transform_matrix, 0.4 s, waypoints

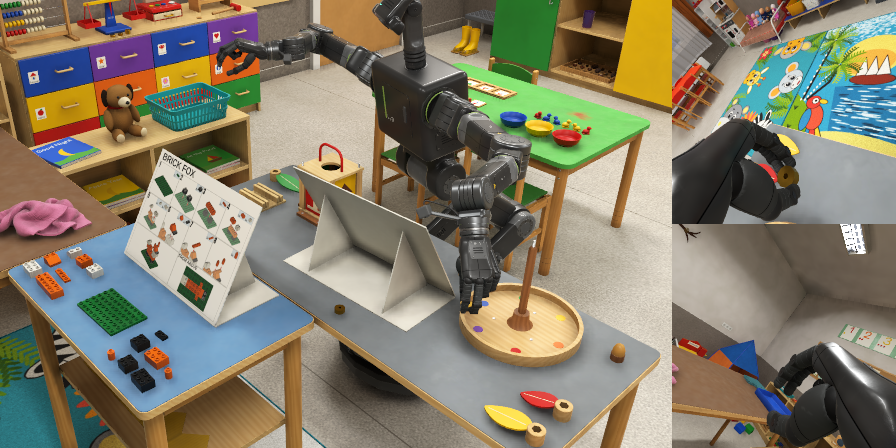R 513 -372 1072, 73 -22 -64, 61 -19 77, 26, tips 15 26 124, 24 67 126, 6 67 126, -10 41 66, -21 40 60. L 447 802 916, 0 0 -100, -40 -92 0, 18, tips 15 -29 124, 24 -62 125, 6 -63 125, -10 -41 57, -22 -41 52. Base. Camera 1268 1744 1812, -41 -76 -51, -88 47 2
right matrix: 0.293 0.614 0.733 0.513 0.956 -0.189 -0.224 -0.372 0.001 0.766 -0.643 1.072; gripper: 0.026; thumb: 0.015 0.026 0.124; index: 0.024 0.067 0.126; middle: 0.006 0.067 0.126; ring: -0.010 0.041 0.066; little: -0.021 0.040 0.060
left matrix: 0.915 -0.403 0.004 0.447 -0.403 -0.915 -0.004 0.802 0.006 0.002 -1.000 0.916; gripper: 0.018; thumb: 0.015 -0.029 0.124; index: 0.024 -0.062 0.125; middle: 0.006 -0.063 0.125; ring: -0.010 -0.041 0.057; little: -0.022 -0.041 0.052
base: 0.000 0.000 0.000

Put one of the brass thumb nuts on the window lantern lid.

right matrix: 0.292 0.615 0.733 0.513 0.956 -0.189 -0.223 -0.372 0.001 0.766 -0.643 1.071; thumb: 0.015 0.026 0.125; little: -0.022 0.039 0.059
left matrix: 0.922 -0.387 -0.004 0.447 -0.387 -0.922 -0.003 0.787 -0.002 0.004 -1.000 1.009; gripper: 0.003; thumb: 0.017 -0.042 0.121; index: 0.023 -0.055 0.124; middle: 0.006 -0.056 0.123; ring: -0.011 -0.042 0.056; little: -0.022 -0.042 0.051
